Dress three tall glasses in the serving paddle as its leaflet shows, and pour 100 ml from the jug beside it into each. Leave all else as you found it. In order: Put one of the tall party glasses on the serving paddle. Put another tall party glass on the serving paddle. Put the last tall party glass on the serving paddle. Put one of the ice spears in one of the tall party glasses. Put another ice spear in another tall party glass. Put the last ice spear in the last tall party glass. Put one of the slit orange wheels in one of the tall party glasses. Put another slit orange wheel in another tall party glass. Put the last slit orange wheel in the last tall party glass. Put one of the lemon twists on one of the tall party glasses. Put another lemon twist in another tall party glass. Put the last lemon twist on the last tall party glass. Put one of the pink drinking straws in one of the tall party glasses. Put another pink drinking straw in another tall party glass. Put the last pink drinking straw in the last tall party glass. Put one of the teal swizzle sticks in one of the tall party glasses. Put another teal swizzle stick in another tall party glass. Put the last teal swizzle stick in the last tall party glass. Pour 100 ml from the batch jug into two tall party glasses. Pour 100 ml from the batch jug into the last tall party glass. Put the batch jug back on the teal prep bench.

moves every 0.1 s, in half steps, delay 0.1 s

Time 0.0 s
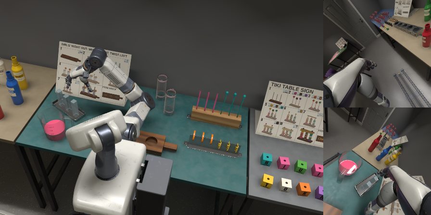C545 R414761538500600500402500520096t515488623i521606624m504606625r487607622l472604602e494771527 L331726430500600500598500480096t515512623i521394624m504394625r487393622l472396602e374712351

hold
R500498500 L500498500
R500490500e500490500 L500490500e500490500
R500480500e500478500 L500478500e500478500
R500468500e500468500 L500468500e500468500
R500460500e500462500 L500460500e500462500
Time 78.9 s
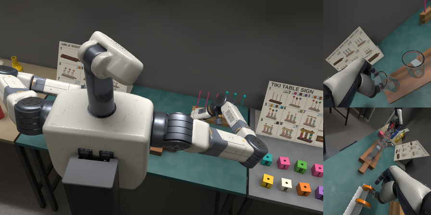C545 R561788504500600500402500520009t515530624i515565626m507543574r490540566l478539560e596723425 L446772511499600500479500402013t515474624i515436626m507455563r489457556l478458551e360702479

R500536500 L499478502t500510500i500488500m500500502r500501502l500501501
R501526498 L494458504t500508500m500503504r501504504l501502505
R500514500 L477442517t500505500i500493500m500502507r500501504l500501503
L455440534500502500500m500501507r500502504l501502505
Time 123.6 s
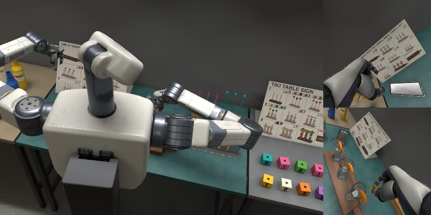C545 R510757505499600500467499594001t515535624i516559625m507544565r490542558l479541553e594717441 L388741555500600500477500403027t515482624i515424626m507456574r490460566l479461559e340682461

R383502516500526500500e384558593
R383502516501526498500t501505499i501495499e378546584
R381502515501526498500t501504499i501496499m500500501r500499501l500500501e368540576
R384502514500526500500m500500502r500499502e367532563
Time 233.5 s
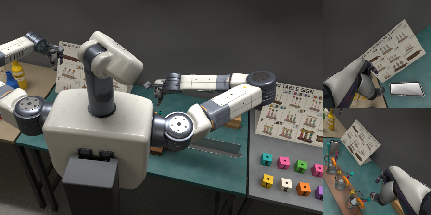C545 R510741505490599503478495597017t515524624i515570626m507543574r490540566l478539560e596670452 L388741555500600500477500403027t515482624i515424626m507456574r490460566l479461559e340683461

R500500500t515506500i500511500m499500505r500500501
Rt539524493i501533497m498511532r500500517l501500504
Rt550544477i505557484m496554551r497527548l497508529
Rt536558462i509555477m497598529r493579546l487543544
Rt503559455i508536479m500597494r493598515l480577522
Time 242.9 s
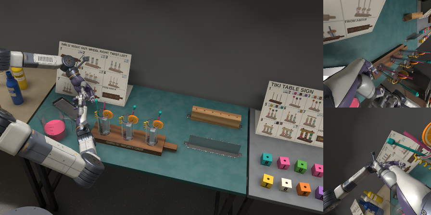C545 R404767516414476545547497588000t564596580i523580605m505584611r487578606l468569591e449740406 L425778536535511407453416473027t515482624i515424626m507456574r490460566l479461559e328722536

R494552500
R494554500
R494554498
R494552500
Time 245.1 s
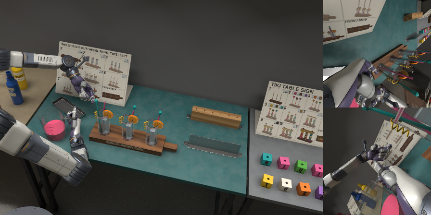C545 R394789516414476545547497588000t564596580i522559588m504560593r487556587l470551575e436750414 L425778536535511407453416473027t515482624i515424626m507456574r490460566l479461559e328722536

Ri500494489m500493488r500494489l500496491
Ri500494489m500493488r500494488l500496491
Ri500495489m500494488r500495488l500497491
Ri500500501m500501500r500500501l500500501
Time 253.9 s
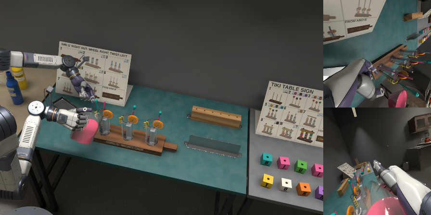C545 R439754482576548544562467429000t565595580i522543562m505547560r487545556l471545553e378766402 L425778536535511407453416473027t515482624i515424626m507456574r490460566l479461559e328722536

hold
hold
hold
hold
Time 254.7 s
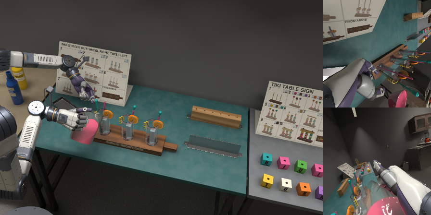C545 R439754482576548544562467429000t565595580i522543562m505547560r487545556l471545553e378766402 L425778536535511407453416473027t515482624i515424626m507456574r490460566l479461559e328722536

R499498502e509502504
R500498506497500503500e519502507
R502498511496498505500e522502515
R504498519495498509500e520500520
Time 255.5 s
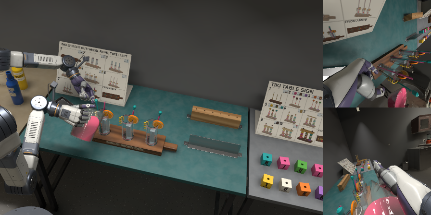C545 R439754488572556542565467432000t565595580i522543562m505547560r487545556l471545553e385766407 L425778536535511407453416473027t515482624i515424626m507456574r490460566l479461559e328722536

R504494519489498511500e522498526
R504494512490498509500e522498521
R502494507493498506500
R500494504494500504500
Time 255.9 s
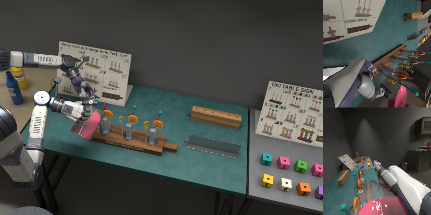C545 R440754491568563539568467435000t565595580i522543562m505547560r487545556l471545553e389766413 L425778536535511407453416473027t515482624i515424626m507456574r490460566l479461559e328722536

R499494502494500504500
R499494502
R500494500497500503500
R500496500
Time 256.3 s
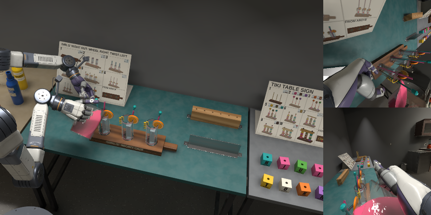C545 R441754492567565537569466436000t565595580i522543562m505547560r487545556l471545553e390765415 L425778536535511407453416473027t515482624i515424626m507456574r490460566l479461559e328722536

hold
hold
R497496501497500501500
hold
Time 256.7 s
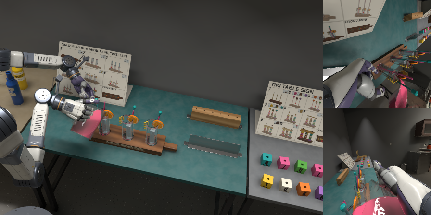C545 R441754492566565536569466436000t565595580i522543561m505547560r487545556l471545553e390765415 L425778536535511407453416473027t515482624i515424626m507456574r490460566l479461559e328722536

hold
R500496500499500504500
hold
hold
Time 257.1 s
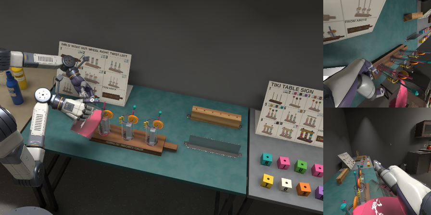C545 R441753492566566536569466436000t565595580i522543561m505547560r487545556l471545553e390765416 L425778536535511407453416473027t515482624i515424626m507456574r490460566l479461559e328722536

R498496499497500501500
hold
Re511500504
hold
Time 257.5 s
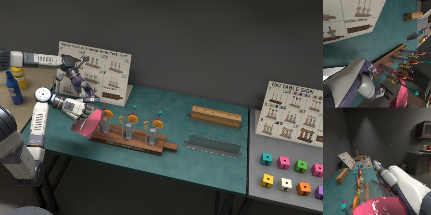C545 R441753492566566535569465437000t565595580i522543561m505547560r487545556l471545553e390765416 L425778536535511407453416473027t515482624i515424626m507456574r490460566l479461559e328722536

R500496500497500501500e514498503
R500496500497500503500e509498504
hold
hold
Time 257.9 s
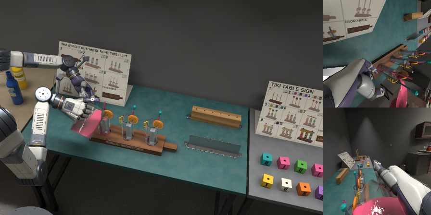C545 R441753492566567534569465437000t565595580i522543561m505547560r487545556l471545553e392765416 L425778536535511407453416473027t515482624i515424626m507456574r490460566l479461559e328722536

R497496501
hold
R499496502497500501500
hold
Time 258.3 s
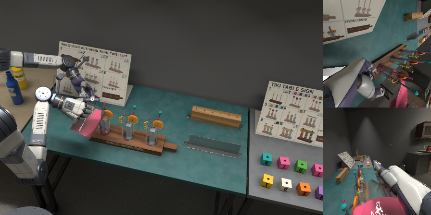C545 R441753493565567534569465437000t565595580i522543561m505547560r487545556l471545553e392765417 L425778536535511407453416473027t515482624i515424626m507456574r490460566l479461559e328722536

hold
hold
R498498499499500502500m500501497
hold
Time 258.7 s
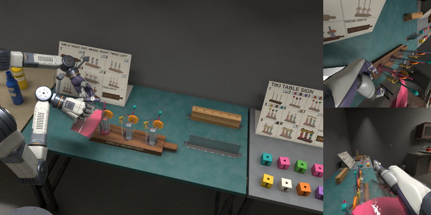C545 R441753493566568534569464437000t565595580i522543561m505547560r487545556l471545553e392765417 L425778536535511407453416473027t515482624i515424626m507456574r490460566l479461559e328722536

hold
hold
Rr500501498
Ri501500497
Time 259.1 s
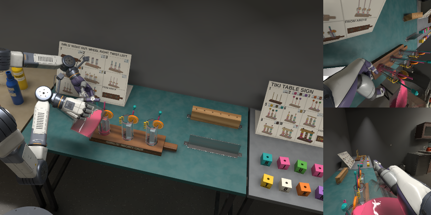C545 R441753493565568534569464437000t565595580i522543561m505547560r487545556l471545553e392765417 L425778536535511407453416473027t515482624i515424626m507456574r490460566l479461559e328722536

hold
hold
R498496499
R498496499497500503500
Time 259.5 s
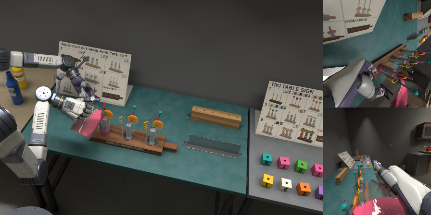C545 R441753493565568534569464437000t565595580i522543561m505547560r487545556l471545553e392765417 L425778536535511407453416473027t515482624i515424626m507456574r490460566l479461559e328722536

R500496500
R500494500497500503500
R499494502
R499494502497500503500
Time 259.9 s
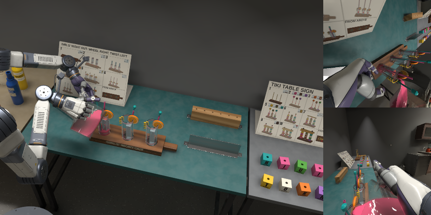C545 R441753493565569533570464438000t565595580i522543561m505547560r487545556l471545553e392765418 L425778536535511407453416473027t515482624i515424626m507456574r490460566l479461559e328722536

hold
hold
hold
hold
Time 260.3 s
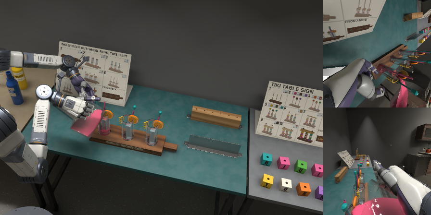C545 R441752493564570532570464438000t565595580i522543561m505547560r487545556l471545553e392765419 L425778536535511407453416473027t515482624i515424626m507456574r490460566l479461559e328722536

hold
hold
hold
hold
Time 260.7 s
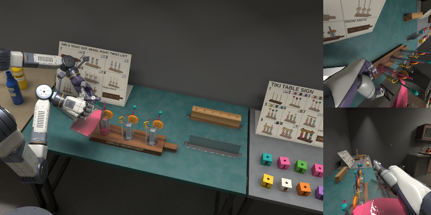C545 R441752493564570532570464438000t565595580i522543561m505547560r487545556l471545553e392765419 L425778536535511407453416473027t515482624i515424626m507456574r490460566l479461559e328722536

R500496500497500501500
hold
hold
hold
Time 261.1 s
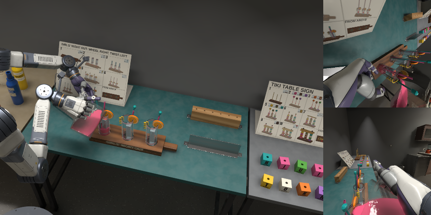C545 R441752493564570531570463438000t565595580i522543561m505547560r487545556l471545553e393765419 L425778536535511407453416473027t515482624i515424626m507456574r490460566l479461559e328722536

hold
hold
hold
hold
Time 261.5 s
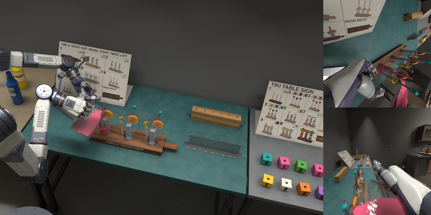C545 R441752493564570531570463438000t565595580i522543561m505547560r487545556l471545553e393765419 L425778536535511407453416473027t515482624i515424626m507456574r490460566l479461559e328722536

hold
hold
hold
hold
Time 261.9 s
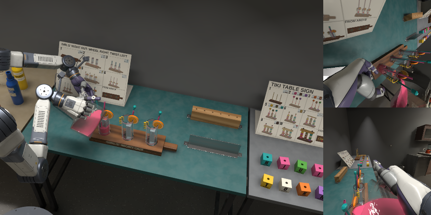C545 R441752493564570531570463438000t565595580i522543561m505547560r487545556l471545553e393765419 L425778536535511407453416473027t515482624i515424626m507456574r490460566l479461559e328722536

hold
hold
hold
hold
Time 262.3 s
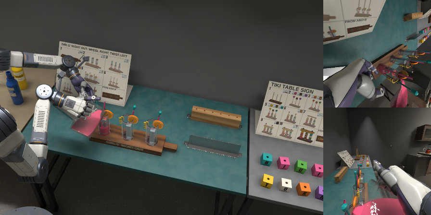C545 R441752493564570531570463438000t565595580i522543561m505547560r487545556l471545553e393765419 L425778536535511407453416473027t515482624i515424626m507456574r490460566l479461559e328722536

hold
hold
hold
hold
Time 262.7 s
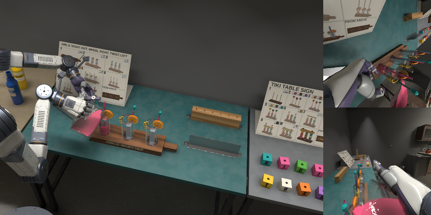C545 R441752493564570531570463438000t566595580i522543561m505547559r487545556l471545553e393765419 L425778536535511407453416473027t515482624i515424626m507456574r490460566l479461559e328722536

Rr500501498
hold
hold
R498500499502500501500
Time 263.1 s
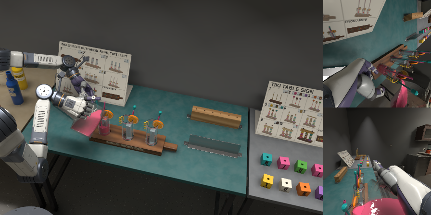C545 R441752493564570531570463438000t566595580i522543561m505547559r487545556l471545553e393765419 L425778536535511407453416473027t515482624i515424626m507456574r490460566l479461559e328722536

R496502494505500498500
R493504489512500496500
R491506484517500494500
R491502477515500493500
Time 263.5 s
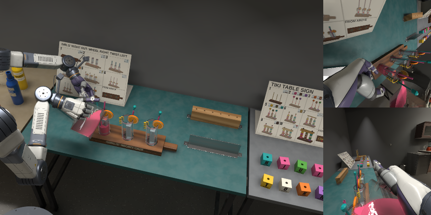C545 R441753492566566535569466436000t566595580i522543561m505547559r487545556l471545553e392765417 L425778536535511407453416473027t515482624i515424626m507456574r490460566l479461559e328722536

R492496471510500495500
R494490466505500498500
R497488463
R515488465
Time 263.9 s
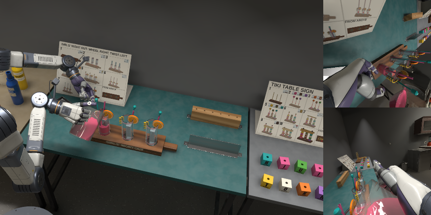C545 R440752486568561540568468434000t566595580i522543561m505547559r487545556l471545553e391766410 L425778536535511407453416473027t515482624i515424626m507456574r490460566l479461559e328722536

R535492469
R557496473e538498474
R571502478502500501500
R579502479
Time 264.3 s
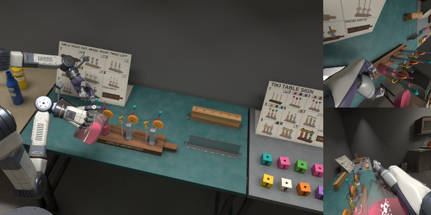C545 R448751480568561540568467434000t566595580i522543561m505547559r487545556l471545553e395766404 L425778536535511407453416473027t515482624i515424626m507456574r490460566l479461559e328722536

R576502480
R567500482
R557500490
R545500500
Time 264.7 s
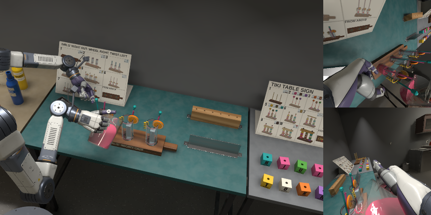C545 R463752477568561541568468434000t566595580i522543561m505547559r487545556l471545553e403765399 L425778536535511407453416473027t515482624i515424626m507456574r490460566l479461559e328722536

R534498506
R521498508
R511498504e513498505
R504498501
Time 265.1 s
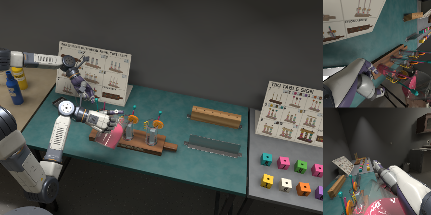C545 R469753478568561541568468434000t566595580i522543561m505547559r487545556l471545553e406764400 L425778536535511407453416473027t515482624i515424626m507456574r490460566l479461559e328722536

hold
hold
hold
hold
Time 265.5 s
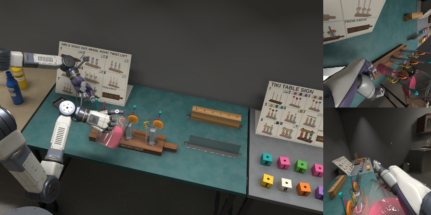C545 R470753478568561541568468434000t566595580i522543561m505547559r487545556l471545553e407764400 L425778536535511407453416473027t515482624i515424626m507456574r490460566l479461559e328722536

hold
hold
hold
hold
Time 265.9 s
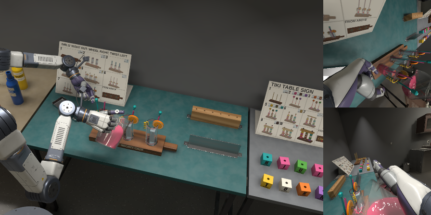C545 R470753478568561541568468434000t566595580i522543561m505547559r487545556l471545553e407764400 L425778536535511407453416473027t515482624i515424626m507456574r490460566l479461559e328722536

hold
hold
hold
hold
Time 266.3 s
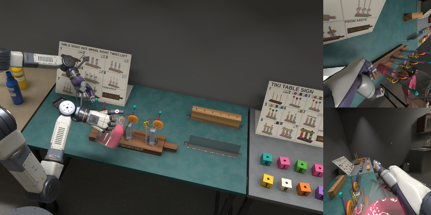C545 R470753478568561541568468434000t566595580i522543561m505547559r487545556l471545553e407764400 L425778536535511407453416473027t515482624i515424626m507456574r490460566l479461559e328722536

hold
R499496502
R500498504497500501500
R500498511497500503500
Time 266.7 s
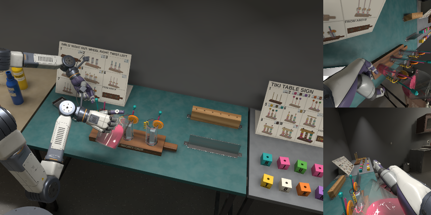C545 R470752478568561541568468434000t566595580i522543561m505547559r487545556l471545553e407764400 L425778536535511407453416473027t515482624i515424626m507456574r490460566l479461559e328722536

R501500515493498506500
R502498522493498508500
R503498525491498507500
R503498525491498507500
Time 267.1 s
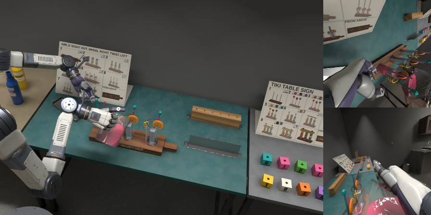C545 R470753482566565539569468436000t566595580i522543561m505547559r487545556l471545553e408764404 L425778536535511407453416473027t515482624i515424626m507456574r490460566l479461559e328722536

R502498522492498505500
R503496516492498505500
R502496511492500505500
R502494507492500505500
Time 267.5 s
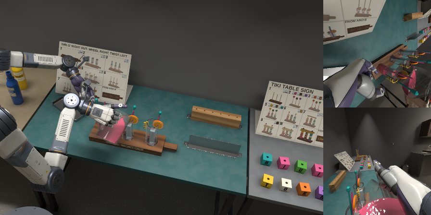C545 R471753486564568536571466438000t566595580i522543561m505547559r487545556l471545553e409763409 L425778536535511407453416473027t515482624i515424626m507456574r490460566l479461559e328722536

R502494505492500505500
R501494503494500504500
R499496502497500503500
R500496500497500503500
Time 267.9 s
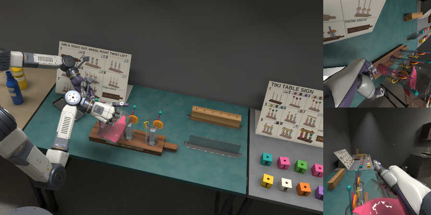C545 R471753487562572532572465440000t566595580i522543561m505547559r487545556l471545553e410763412 L425778536535511407453416473027t515482624i515424626m507456574r490460566l479461559e328722536

hold
R500496500
R497496501497500501500
hold
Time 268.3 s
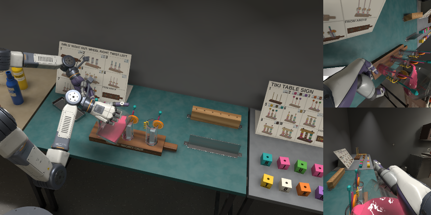C545 R472752487561573531572465440000t566595580i522543561m505547559r487545556l471545553e411762413 L425778536535511407453416473027t515482624i515424626m507456574r490460566l479461559e328722536

R499496502
R500496500499500502500
R500496500
R498496499497500503500
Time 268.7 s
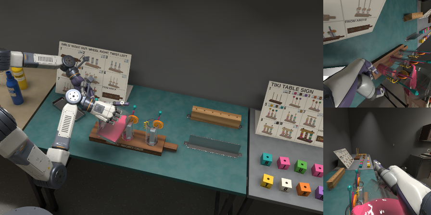C545 R472752487561573531572465441000t566595580i522543561m505547559r487545556l471545553e411762414 L425778536535511407453416473027t515482624i515424626m507456574r490460566l479461559e328722536

R499496502
hold
hold
R500498500497500501500
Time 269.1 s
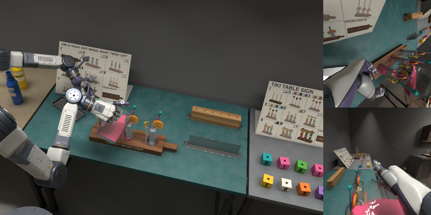C545 R472752488560574530573465441000t566595580i522543561m505547559r487545556l471545553e411762414 L425778536535511407453416473027t515482624i515424626m507456574r490460566l479461559e328722536

R500496500
hold
R498496499499500504500
R498496499497500503500
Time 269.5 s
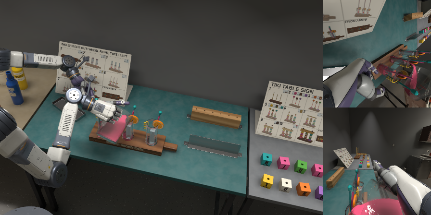C545 R472752488560574529573464441000t566595580i522543561m505547559r487545556l471545553e411762415 L425778536535511407453416473027t515482624i515424626m507456574r490460566l479461559e328722536

R500496500
hold
hold
hold
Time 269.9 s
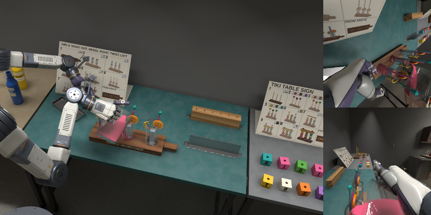C545 R472752488560575528573464442000t566595580i522543561m505547559r487545556l471545553e411762415 L425778536535511407453416473027t515482624i515424626m507456574r490460566l479461559e328722536

R499496502497500501500
hold
hold
R498498499499500502500
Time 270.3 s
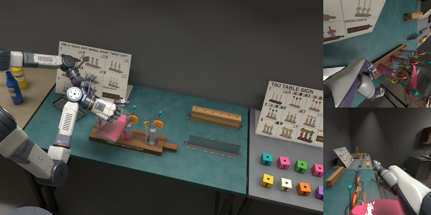C545 R472751488560575528573464442000t566595580i522543561m505547559r487545556l471545553e412762416 L425778536535511407453416473027t515482624i515424626m507456574r490460566l479461559e328722536

hold
hold
hold
hold
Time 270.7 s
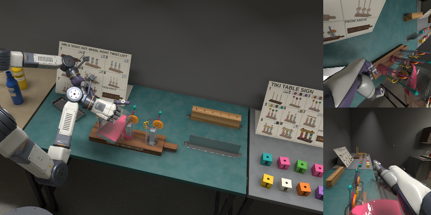C545 R472752488559576528573464442000t566595580i522543561m505547559r487545556l471545553e412762416 L425778536535511407453416473027t515482624i515424626m507456574r490460566l479461559e328722536

hold
hold
R500498500497500501500
R499496502497500503500
